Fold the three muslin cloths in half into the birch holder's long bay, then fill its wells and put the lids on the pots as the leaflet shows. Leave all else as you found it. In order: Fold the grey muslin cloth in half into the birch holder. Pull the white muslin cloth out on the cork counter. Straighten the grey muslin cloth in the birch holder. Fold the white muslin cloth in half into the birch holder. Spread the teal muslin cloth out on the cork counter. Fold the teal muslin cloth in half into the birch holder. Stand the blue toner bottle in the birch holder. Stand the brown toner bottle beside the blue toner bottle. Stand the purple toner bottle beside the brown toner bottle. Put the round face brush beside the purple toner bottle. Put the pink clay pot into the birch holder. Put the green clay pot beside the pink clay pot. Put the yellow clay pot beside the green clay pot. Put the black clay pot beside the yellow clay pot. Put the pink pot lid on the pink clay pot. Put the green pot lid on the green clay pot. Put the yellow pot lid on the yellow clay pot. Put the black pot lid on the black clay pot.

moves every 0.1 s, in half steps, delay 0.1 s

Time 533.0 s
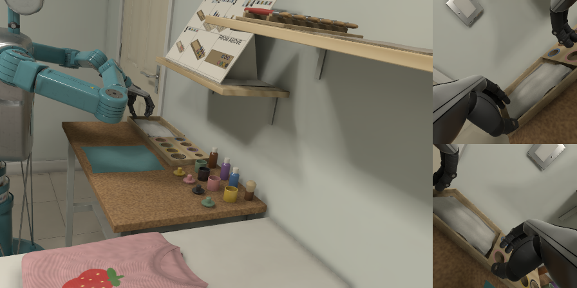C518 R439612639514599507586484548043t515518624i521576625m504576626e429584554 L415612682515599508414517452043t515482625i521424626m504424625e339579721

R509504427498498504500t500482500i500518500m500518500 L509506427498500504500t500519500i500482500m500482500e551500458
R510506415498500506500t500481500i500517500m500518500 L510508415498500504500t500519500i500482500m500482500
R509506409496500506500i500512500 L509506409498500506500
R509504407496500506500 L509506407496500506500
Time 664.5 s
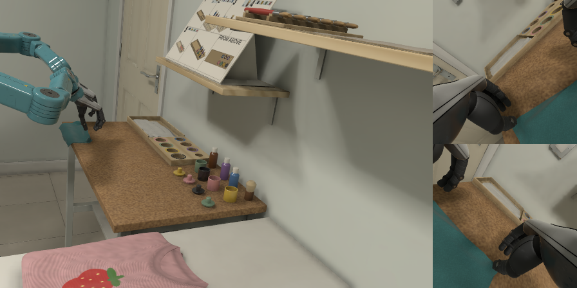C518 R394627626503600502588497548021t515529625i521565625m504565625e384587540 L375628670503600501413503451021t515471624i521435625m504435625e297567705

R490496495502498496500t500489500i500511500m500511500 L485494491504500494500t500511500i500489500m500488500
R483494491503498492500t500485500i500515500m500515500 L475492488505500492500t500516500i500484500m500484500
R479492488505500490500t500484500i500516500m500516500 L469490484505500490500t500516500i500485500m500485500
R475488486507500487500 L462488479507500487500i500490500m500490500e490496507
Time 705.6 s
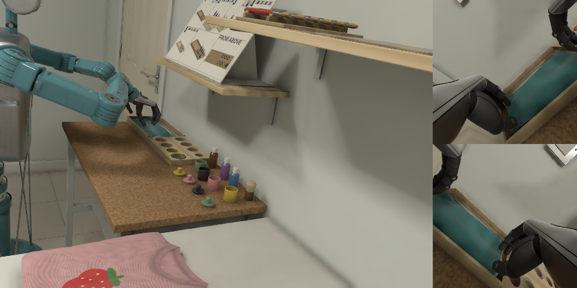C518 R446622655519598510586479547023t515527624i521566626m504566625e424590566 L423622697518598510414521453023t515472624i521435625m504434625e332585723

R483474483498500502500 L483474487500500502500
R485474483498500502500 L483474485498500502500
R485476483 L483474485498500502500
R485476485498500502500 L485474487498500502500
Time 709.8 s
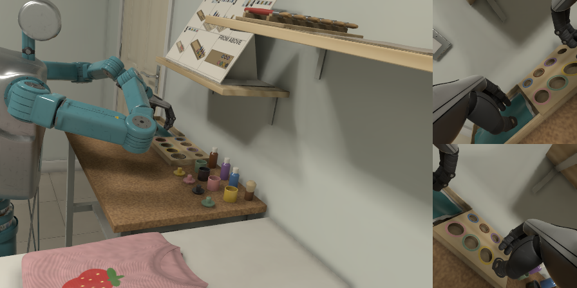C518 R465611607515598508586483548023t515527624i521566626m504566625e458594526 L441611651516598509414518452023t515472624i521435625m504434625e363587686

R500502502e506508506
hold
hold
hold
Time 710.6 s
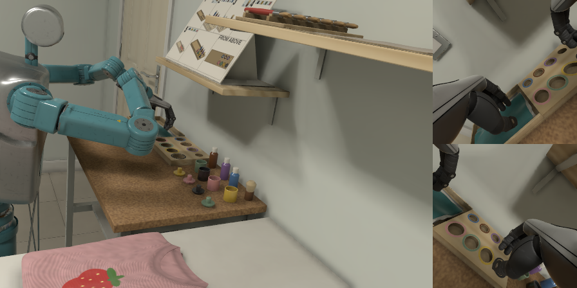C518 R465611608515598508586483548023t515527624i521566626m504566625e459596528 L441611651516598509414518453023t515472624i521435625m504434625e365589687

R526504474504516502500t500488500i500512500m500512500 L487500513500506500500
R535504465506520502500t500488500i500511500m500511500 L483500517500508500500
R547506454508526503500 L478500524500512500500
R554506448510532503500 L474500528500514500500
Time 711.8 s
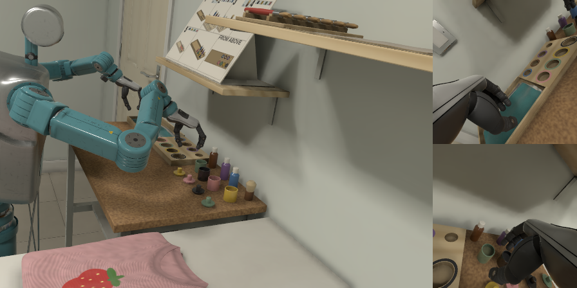C518 R496615579516597519598486487050t515514624i521579626m504579625e458600506 L426611666517598504404518477023t515472624i521435625m504434625e337590696

R556508444510534503500 L472502530500514500500
R556508446510532503500 L474500532500514500500
R556506446510532503500e497496480 L472500530500514500500
R556506446508534503500e499494484 L472500530500514500500
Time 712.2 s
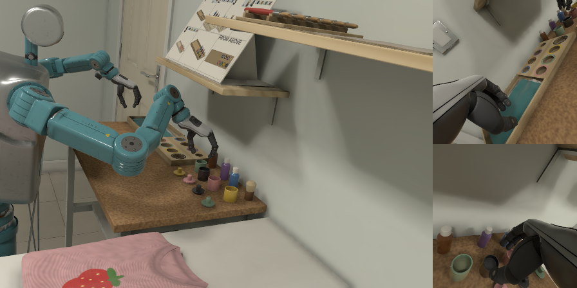C518 R509617566518596522591492460050t515514624i521579626m504579625e457601500 L420611673518598502402518488023t515472624i521435625m504434625e323589697

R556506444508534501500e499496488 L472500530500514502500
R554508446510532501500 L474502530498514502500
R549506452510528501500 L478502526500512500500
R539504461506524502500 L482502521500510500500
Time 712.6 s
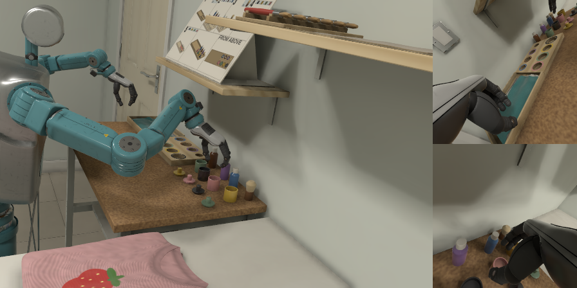C518 R519618556521595524581497441050t515514624i521579626m504579625e457601499 L415611679517598501402517497023t515472624i521435625m504434625e316587696

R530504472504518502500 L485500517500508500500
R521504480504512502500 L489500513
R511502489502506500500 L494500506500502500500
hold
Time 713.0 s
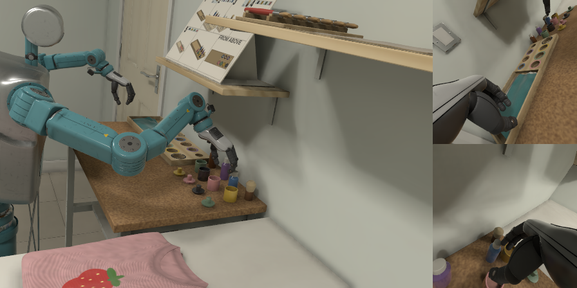C518 R525618550523594525573500432050t515514624i521579626m504579625e457600499 L412611682518598500402518501023t515472624i521435625m504434625e311586695

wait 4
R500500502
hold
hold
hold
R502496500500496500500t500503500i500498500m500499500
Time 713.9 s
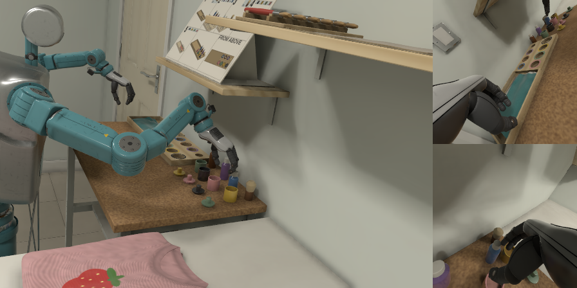C518 R526618550523594525573500432050t515514624i521579626m504579625e457600499 L412612682517598500402517502023t515472624i521435625m504434625e311586695

R504494500500490500500t500508499i500495499m500497499
R506490498500484500500t500503500i500498500m500499500
R506490498500478500500t500499500m500499500
R508490495500470500500i500502500
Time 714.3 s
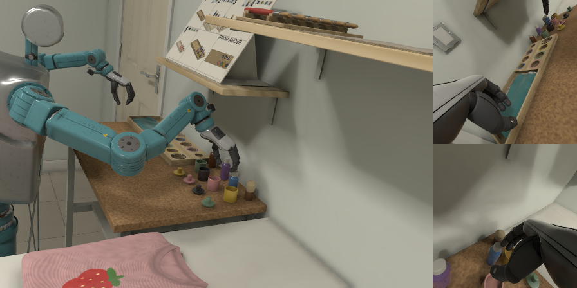C518 R526617550521594526579500438043t515519624i521576625m504577625e457600498 L412612682517598500402517502023t515472624i521435625m504434625e311586695

R510494497500466500500
R512496497498464500500
R510496497498462500500
R510498497498464500500e494490478
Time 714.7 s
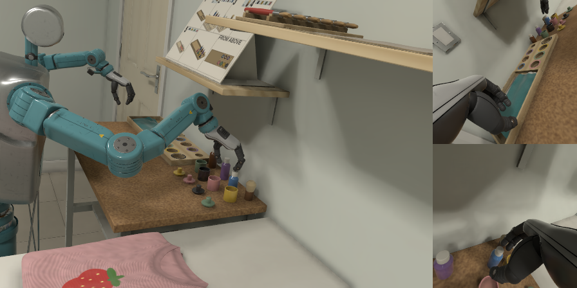C518 R528616550513595530593499463046t515516624i521577625m504577625e455599492 L412612682517598500402517502023t515472624i521435625m504434625e311586695

R510500497498464500500
R512498497498464500500
R512500499498464500500
R510500499498464500500
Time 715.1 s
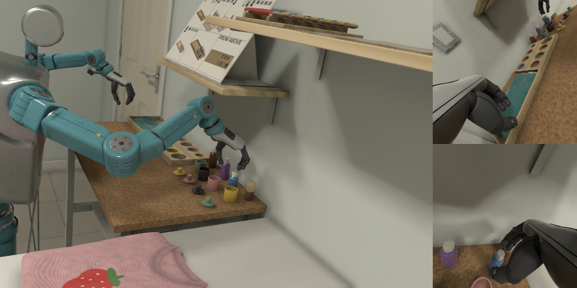C518 R530615549505595531599499486046t515516624i521577625m504577625e455597490 L412612682518598500402518502023t515472624i521435625m504434625e311586695

R510500499498464500500
R510498499498464498500
R510500499496462498500
R510502499496462500500
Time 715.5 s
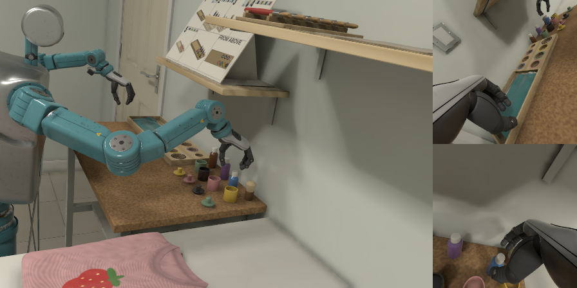C518 R532616549497596528599499516046t515516624i521577625m504577625e455596490 L412612682517598500402517502023t515472624i521435625m504434625e311586695

R510502501498464500500
R508504499498464500500
R508506499498464500500
R506512502498464500500
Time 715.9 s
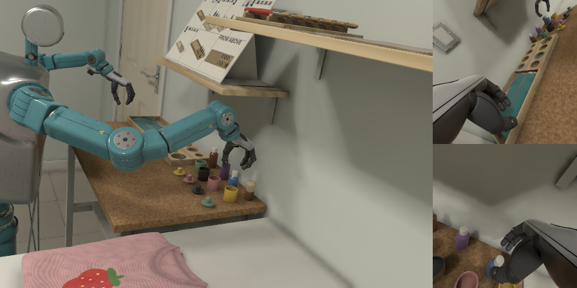C518 R534616549489596525591500542046t515516624i521577625m504577625e457595495 L412612682517598500402517502023t515472624i521435625m504434625e311586695

R504518504498466498500
R502530502498474498500
R502540502498482500500
R502540500
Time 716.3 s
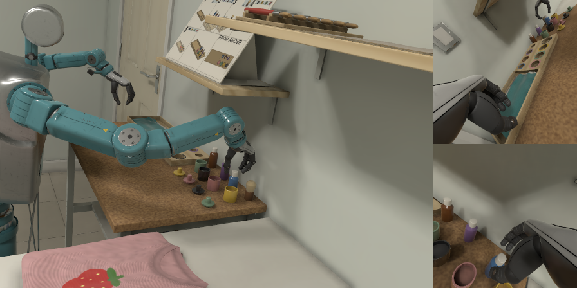C518 R534622549485597521581500559046t515516624i521577625m504577625e458595500 L412612682517598500402517502023t515472624i521435625m504434625e311586695

R500532500500498500500
R500524500
R500518500
hold
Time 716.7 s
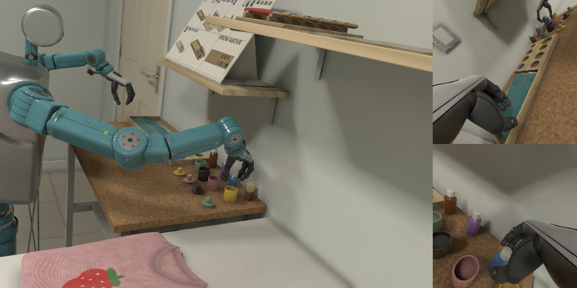C518 R534628549484597521580500560046t515516624i521577625m504577625e458597500 L412611682517598500402517502023t515472624i521435625m504434625e311586695

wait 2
R500500500
Rt500503500i500498500m500498500
R502504498t500505500i500495500m500495500
R504506498
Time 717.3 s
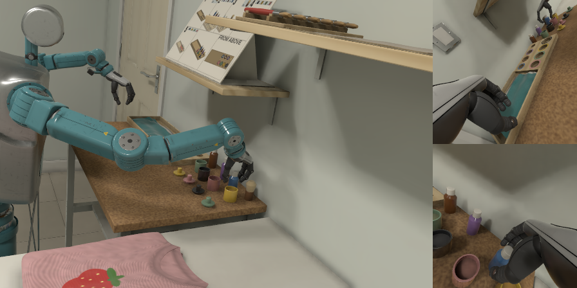C518 R534628549485597521580500560044t515517624i521577625m504576625e458597500 L412612682517598500402517502023t515472624i521435625m504434625e311586695

R506506498t500504500i500495500m500495500
R506504498t500504500i500496500m500495500
Ri500496500m500495500
R500502500t500503500i500496500m500495500
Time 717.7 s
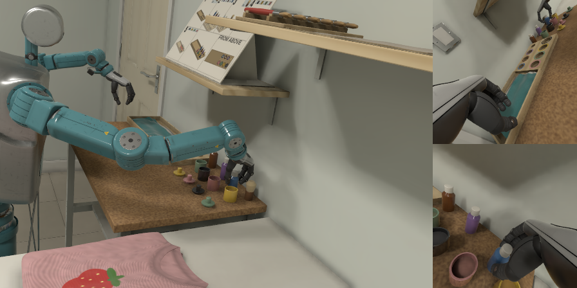C518 R535629549484597521580500560033t515522624i521570625m504570625e458597501 L412612682517598500402517502023t515472624i521435625m504434625e311586695

Rt500504500i500496500m500495500
Rt500504500i500496500m500495500
Rt500499500i500495500m499500500
Rt500504499i500498499m500499499
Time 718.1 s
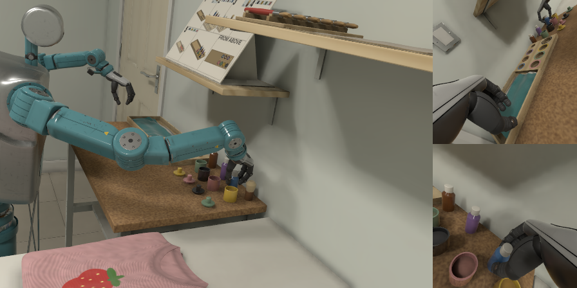C518 R535630549485597521580500560027t515524625i521567625m504565626e458597501 L412612682517598500402517502023t515472624i521435625m504434625e311586695

Rt501510498i500496499m500498499
Rt501517496i499493497m500495498
Rt501516496i499491497
Ri499490497m500494498
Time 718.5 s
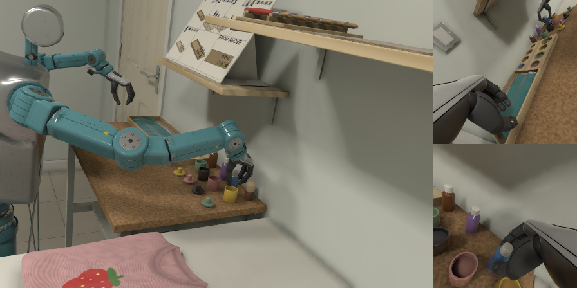C518 R535630549484597521580500560025t515526624i521566625m504565625e458597501 L412612682517598500402517502023t515472624i521435625m504434625e311586695

hold
hold
R500488500
R498476500
R496460500
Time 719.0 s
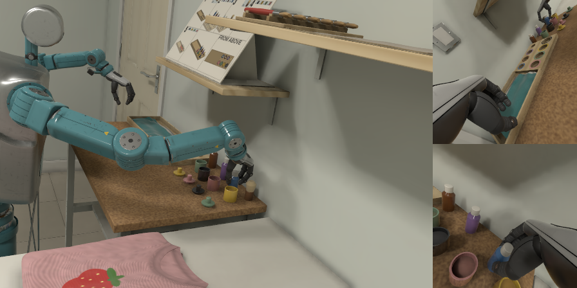C518 R535628549484597521580500560025t515526624i521566625m504565625e458596501 L412612682517598500402517502023t515472624i521435625m504434625e311586695

R492452503
R481452517500506500500e497486482
R468460532500514500500
R455478545500520500500
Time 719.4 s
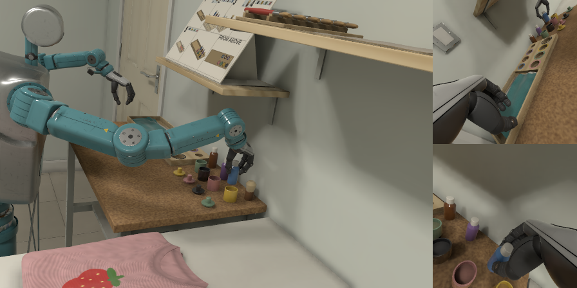C518 R533620550485597521581500558025t515526624i521566625m504565625e458594499 L412612682517598500402517502023t515472624i521435625m504434625e311586695

R448494554500524500500
R444500560500526500500
R447500562500526502500
R451500566502524502500
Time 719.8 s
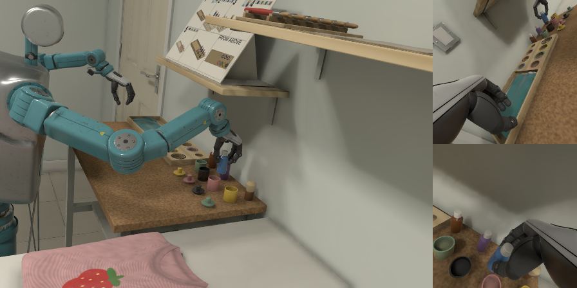C518 R522617562490597523591500542025t515526624i521566625m504565625e456598494 L412612682517598500402517502023t515472624i521435625m504434625e311586695

R453498568502522502500
R455500570500520502500
R459500571500518500500
R461500571500518500500
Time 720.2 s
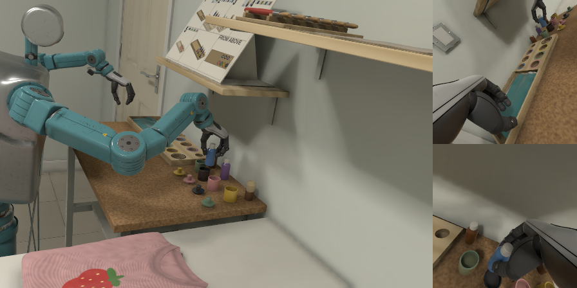C518 R513617575492597525596500528025t515526624i521566625m504565625e457600499 L412612682517598500402517502023t515472624i521435625m504434625e311586695

R461498571500518500500e510498553
R461498571500518500500e508494558
R461500571500518500500
R463500573500518500500
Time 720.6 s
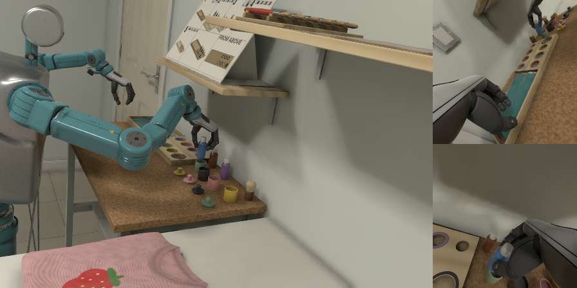C518 R505617590496597525599500515025t515526624i521566625m504565625e459600510 L412612682517598500402517502023t515472624i521435625m504434625e311586695

R466502575500518500500
R470502576500516500500
R472502576500514500500
R472502576500514500500
